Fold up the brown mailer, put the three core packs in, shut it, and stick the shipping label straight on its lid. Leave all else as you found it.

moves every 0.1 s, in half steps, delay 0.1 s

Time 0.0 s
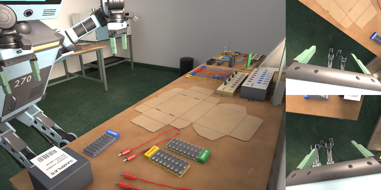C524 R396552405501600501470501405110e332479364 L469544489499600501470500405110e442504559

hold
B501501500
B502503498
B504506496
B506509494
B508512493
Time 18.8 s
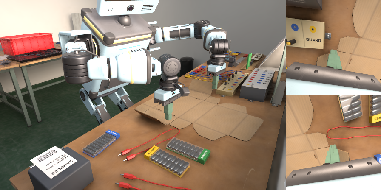C524 R520598418501600501431502428000e443539409 L589599491499600499431498428000e588530568

L500500500
hold
hold
R501530501 L499530499
R503558503 L498558496
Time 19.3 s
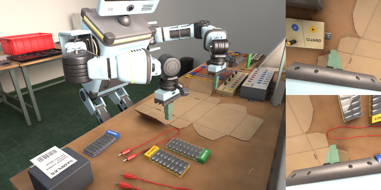C524 R520598418501600501431502428000e443539409 L589599491499600499431498428000e588530568

R504558504 L498558496
R506536505 L495536493
R509518511 L490516491
R512504514 L485504487
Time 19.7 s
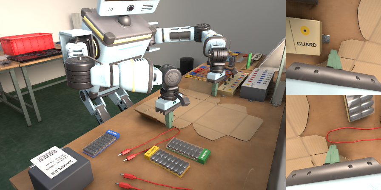C524 R521608419501600501431502428000e444544409 L589610490499600499431498428000e588535566

R511502512 L488502489
hold
hold
R506496505 L496498496
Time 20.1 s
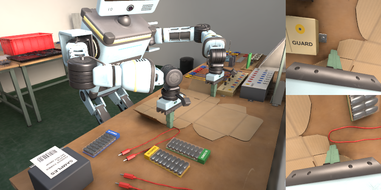C524 R522608420500600500430501428000e446545410 L587610489499600499431499428000e588535564

R504492504 L496492496
R504482504 L496482496
R505476507 L494476495
R506472508 L493474493e498482496
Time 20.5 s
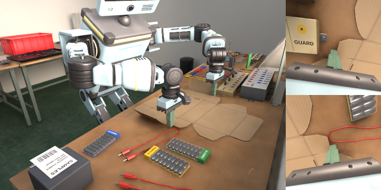C524 R522607420500600500431501428000e446544410 L587609489499600499431499428000e588535565

R506476508 L491476492
R506484508 L493484493
hold
R504498504 L496498496
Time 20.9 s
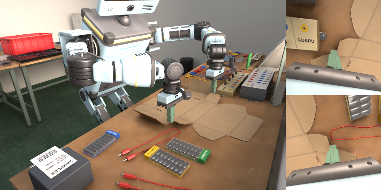C524 R522602421501600500431501428000e446542410 L587604489499600499431499428000e588532564

hold
R503502503 L497500497
R496512496 L503512503497500503500
R490524491504500496500 L510524509496500504500
R488530489504500496500 L512530511496500504500
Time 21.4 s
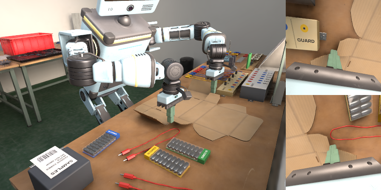C524 R522603420501600501431501428000e446542410 L587605489499600499431498428000e588532565

R494528495504500496500 L506528505496500502500
R503516503 L496516496
R510504509 L490504491499500501500
R510502509501500499500
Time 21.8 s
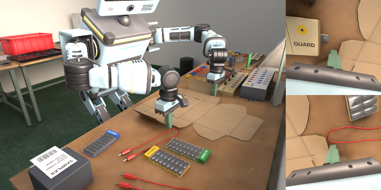C524 R521608419504600503431505428000e443545409 L588610490497600496431495428000e588535567

R504500504504500498500 L497500495496500504500
R504492504508498494500 L497492495493500507500
R504480504509498490500 L495480493489500509500
R508470510516500482500 L491470492484500515500
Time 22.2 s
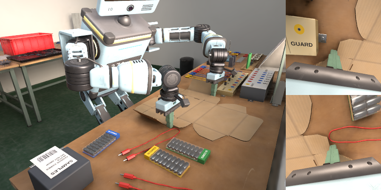C524 R522608420505600506431508428000e443546409 L587610489494600494431492428000e588536567

R512466514522500479500 L488464489478502521500
R515468519526500477500e471502493 L484466485476502524500
R521468524526498477500 L479468478474500523500
R530474532520498481500 L472472472480500519500
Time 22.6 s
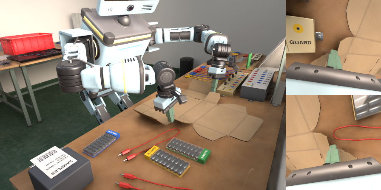C524 R524601422519596519433527431000e437546408 L585603487481596481433473431000e589537574

R535480536515500486500 L466478466484500515500
R536482538510500492500 L464480462e499496480
R536486538 L464486462497502503500e497488470
R537492539 L464490462
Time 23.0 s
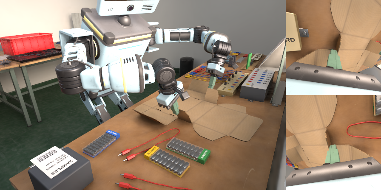C524 R530596429528591530437541434000e438547408 L579598480471591470437458434000e589538574

R537498539 L464500462
R536510538500500497500 L464510462
R534518534 L467518465
R527530530500500500500 L471528469
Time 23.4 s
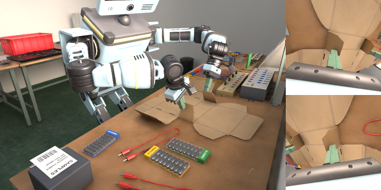C524 R538596437529591530437542434000e446547411 L571598472471591470437458435000e588538565

R524534527 L475536474
R518538519 L482538481
R512536514 L488534486
R506526508 L494524492
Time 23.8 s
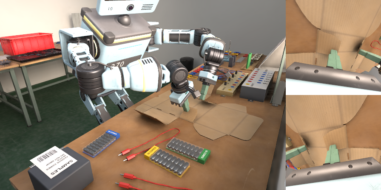C524 R544603442529591530437542434000e452551413 L566604467471591470437458435000e587541559

R501508501 L499508499
R495484493 L507482507
R486458485 L515456516e507474522
R476444473e471468482 L525444526e509468532
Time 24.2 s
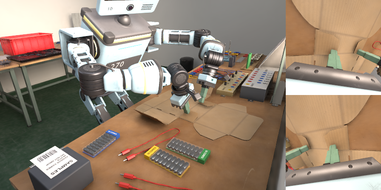C524 R544604443529591530437542434000e452552414 L565606466471591470437458435000e587542559

R466450466 L532450537e508474539
R460462458 L539464540
R460474458 L540474542
R468476466 L530474532
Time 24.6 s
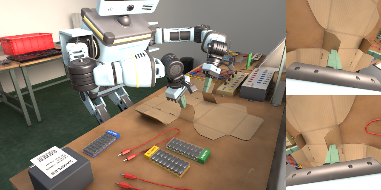C524 R538594437529591530437542434000e445546410 L571596472471591469437458435000e588536567

R483470482 L517470518
R494478495 L506480505
hold
hold
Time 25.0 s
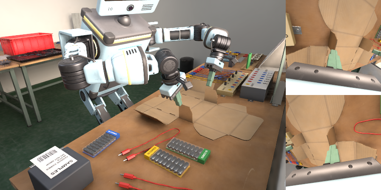C524 R533588431529591530437542434000e440544408 L576590478471591469437458435000e589535572

L500500500
hold
R493502502499500501500 L497500506
R461506516493500507500 L482506538507498493500
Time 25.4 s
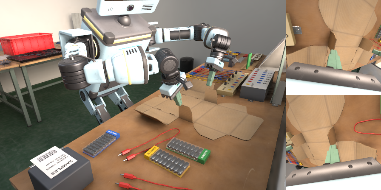C524 R533588431529591530437542434000e440544408 L576590478471591470437458435000e589535572

R427512534486500512500 L464512576514498488500
R406512545484500515500 L454514596516500485500e500482559
R402512546484500515500e454484491 L453516600518500483500e497480557
R402514543482500517500e460480494 L453516600518500483500e496484553
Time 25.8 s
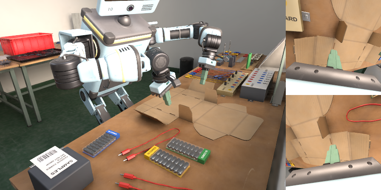C524 R522590436523594524435533432000e433542406 L571592489476594475435466432000e589532581

R405514543482500517500 L453516597518500483500
R403520545483500519500 L453524600520500483500
R407526540484500518500 L458528594519500485500
R425550527487500515500 L471550574518500486500
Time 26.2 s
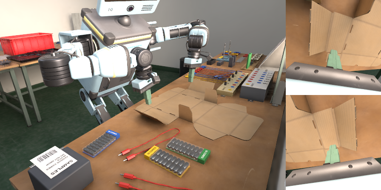C524 R499594448510599510432514428000e426540405 L560596512490599489432485429000e588530591

R451568515489500512500 L486568549514500488500e501520499
R478562507493498507500 L493564523508500494500e504514490
R499540507497498503500 L493544505e502514483
R509520511499500501500 L488520492
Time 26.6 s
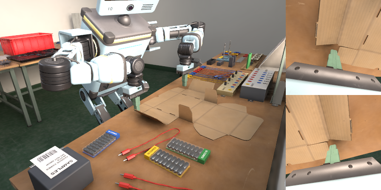C524 R487606452502600501431502427000e425544406 L555608524499600498431498428000e588534593

R514504515 L486504485
R510500509 L488504486
hold
hold
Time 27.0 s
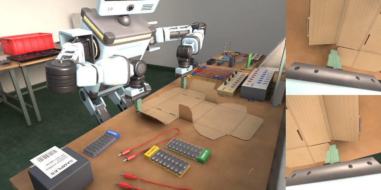C524 R489608454500600500431500427000e429545406 L554610523500600500431499428000e589535589

hold
R504496504 L497498495
R503490503 L498492496
R504482504 L497482495
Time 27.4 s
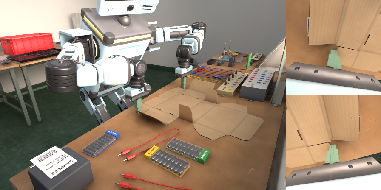C524 R489608454500600500431500428000e429545406 L554610523499600500431499428000e589535589

R506478505 L495476493
R507476507 L494474492
R507476507 L493476493
R507484507 L493484493
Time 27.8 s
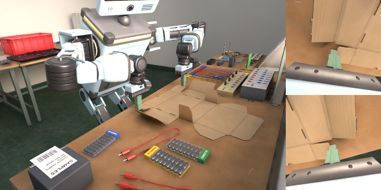C524 R489604454500600500431500428000e429543406 L553605523499600499431499428000e588533590

hold
R504498504
hold
hold
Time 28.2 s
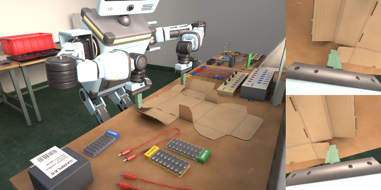C524 R490602454500600500431500428000e430542406 L553604522499600499431499428000e588532590

R496514496503500497500e486500498 L504512504
R489526488504500496500 L510524509496500504500
R489530488504500496500 L510530509496500504500
R496526496505500497500 L506526505495500503500
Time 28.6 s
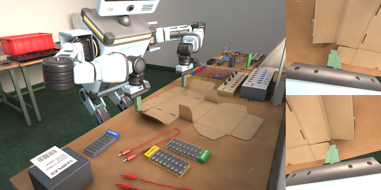C524 R488606453502600502431503428000e427543406 L554607524497600498431497428000e588534592

R504516504 L498516496
R509506511501500499500 L491506489e502498483
R508502510 L491502489499500501500e502496486
R504500504504500496500 L494500492496500504500e500498503
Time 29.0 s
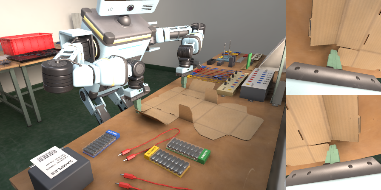C524 R489608454503600503431505428000e426545406 L554610523497600496431495428000e588536593

R503492503507500493500 L497492495493500507500
R504480504509500490500 L497482495488500511500
R507470507516498485500 L494470492481500515500
R511466512523498480500 L490464491477500520500
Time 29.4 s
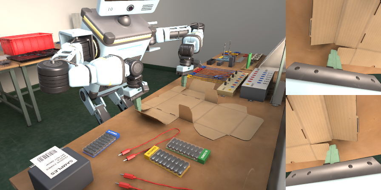C524 R489606454509599509432512428000e423545405 L554607522491599491432487428000e588535596

R515466516526500477500 L484464485477500522500
R520468523524500476500 L479468478477502522500
R526474528520500481500 L471474469480502519500
R532480534516500485500 L465480464484500515500
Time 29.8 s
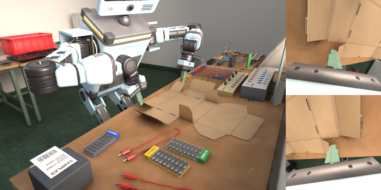C524 R493599458524594525435535432000e413545406 L550600519476594475435465432000e585536606

R536484535 L464484462491500510500
R536486538e552494499 L464486462e516488452
R536492538e559492500 L464492462e514484443
R536498538 L464498462
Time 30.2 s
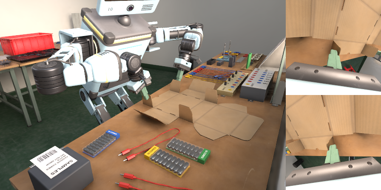C524 R500595465529591530437541434000e419546405 L542597511471591470437458435000e587536600

R535510536 L465508464
R533520535 L468518463
R529530531 L470528468
R525534526 L475536474
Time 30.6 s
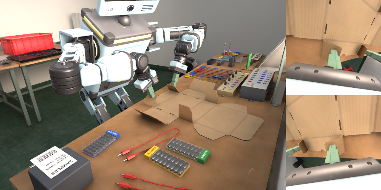C524 R507598473528591530437541434000e432547407 L535599503470591470437458435000e589535587

R518536519 L482538481
R512536514 L488536486
R507524507 L494524492
R501508501 L499508499
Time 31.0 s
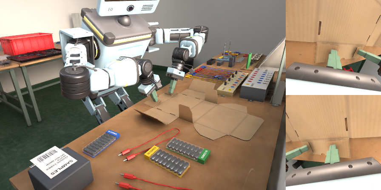C524 R511605477528591530437541434000e438552409 L531607499471591470437458435000e589539579

R494482495 L506482505e499484510
R486458485 L514458515
R476446473 L524446527
R466452466 L532452537
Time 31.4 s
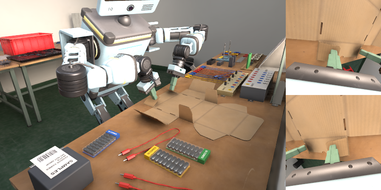C524 R509600474529591530437542434000e436550408 L534601501471591470437458435000e589537582

R461464460e434474487 L540464542
R461474457e431478489 L540474542
R470472468e449482494 L529474531
R483470482e473482497 L515470516
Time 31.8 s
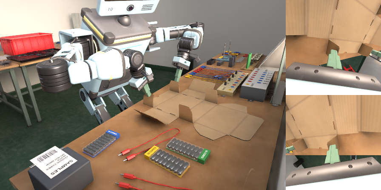C524 R501592466529591530437542434000e423545405 L542594510470590469438457435000e587534596

R495480493 L507480507
hold
L500500500
hold
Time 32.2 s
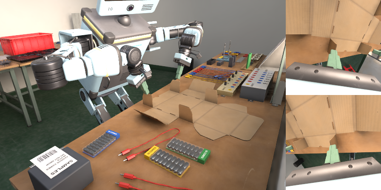C524 R500589465529591530437542434000e420542405 L543590511470590469437457435000e586533600

hold
hold
R501498501500516503525 L495500463
R504494501500532506540 L489500426
R507492498499538507540 L484502405e512486387
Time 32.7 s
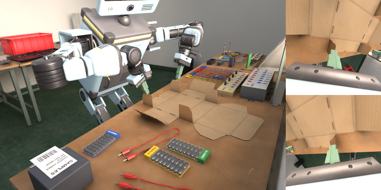C524 R500588465529591529434541437000e421542405 L543590509470590469437457435000e587532597

R504494498499538507540 L482510400e505486389
R504494501499538507540 L482526403e498502391
R504492501499538507540 L481542408
R504494501499538507540 L483556420
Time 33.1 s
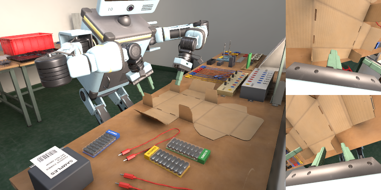C524 R501587465531593520417537458057e424540405 L539593488470591470437458435000e589531573

R506494500499538507539 L485560436
R504500501499538507500e527486503 L492558464
R504506501499538507500 L498550487
R504512501499538507500 L500538500
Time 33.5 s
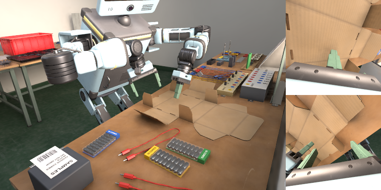C524 R502586465530595511406531483110e430537406 L536605474470591470437458435000e587538558

R503514500500538506500 L500524500
R503518500502538507500 L501520501
R503520500500538508500
R503520500499538507500
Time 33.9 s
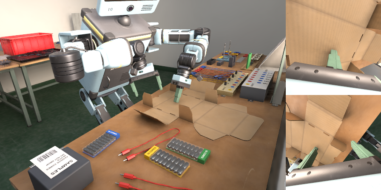C524 R502589465526596503404526511110e436538407 L535609474471590469437457435000e587540558

R504520501499538507500e530500508
R503520500500538508500e530498508
R503518500499538507500 Le500500497
R503518500499538507500
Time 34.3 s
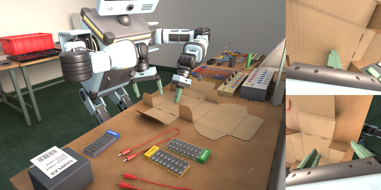C524 R503593466520598496410520538110e443538409 L535609474470590469437457435000e586540558

R504516501499538507500
R503520503500538508500
R503516500500534506500
R510504492500520503500
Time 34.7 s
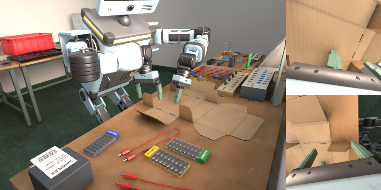C524 R503597466512599491423515562110e449540411 L535609474470590469437457435000e586539557

R516490485
R519478482
R523470478
R528464472
